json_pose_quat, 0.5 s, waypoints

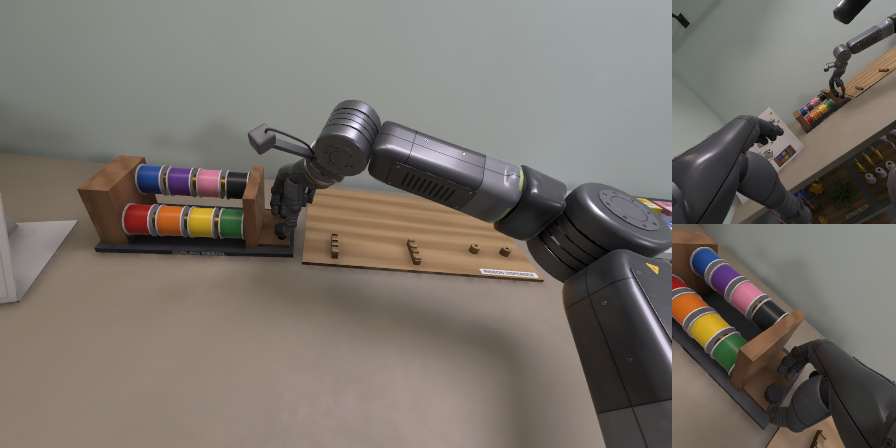R 654 -151 864, 0 20 -98, 100 -2 0, 42, tips 15 18 125, 23 76 126, 6 74 125, -10 40 66, -21 39 59. L 200 331 1066, 45 -21 -87, -79 37 -50, 96, tips 15 12 123, 21 -106 124, 4 -106 125, -13 -107 122, -28 -104 102. Base. Head -24 20. Camera 239 -37 1173, 71 -39 -59, -39 -91 13
{"right": {"position": [0.654, -0.151, 0.864], "rotation": [0.070, -0.709, -0.698, -0.072], "gripper": 0.042, "thumb": [0.015, 0.018, 0.125], "index": [0.023, 0.076, 0.126], "middle": [0.006, 0.074, 0.125], "ring": [-0.010, 0.040, 0.066], "little": [-0.021, 0.039, 0.059]}, "left": {"position": [0.200, 0.331, 1.066], "rotation": [0.138, -0.519, 0.815, -0.218], "gripper": 0.096, "thumb": [0.015, 0.012, 0.123], "index": [0.021, -0.106, 0.124], "middle": [0.004, -0.106, 0.125], "ring": [-0.013, -0.107, 0.122], "little": [-0.028, -0.104, 0.102]}, "base": [0.000, 0.000, 0.000], "head": [-0.421, 0.344]}

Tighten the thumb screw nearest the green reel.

{"right": {"position": [0.653, -0.151, 0.845], "rotation": [0.067, -0.687, -0.721, -0.065], "gripper": 0.037, "thumb": [0.015, 0.021, 0.124], "index": [0.023, 0.073, 0.126], "middle": [0.006, 0.073, 0.125], "ring": [-0.010, 0.040, 0.067], "little": [-0.021, 0.039, 0.060]}}
